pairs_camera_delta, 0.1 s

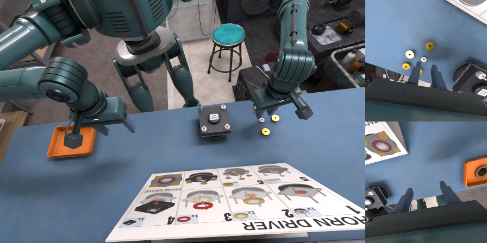R -179 22 492, 12 45 88, -99 11 8, 68. L 261 -27 564, 12 44 89, -96 26 1, 27. Base. Camera 587, -13 -44 -89

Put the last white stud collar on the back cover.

R: position x=+0 y=+0 z=+0 | L: position x=+9 y=+10 z=+24 rotation rx=+0.0 ry=+0.1 rz=-0.2 | base forward=+0 left=+0 turn_left=+0.0
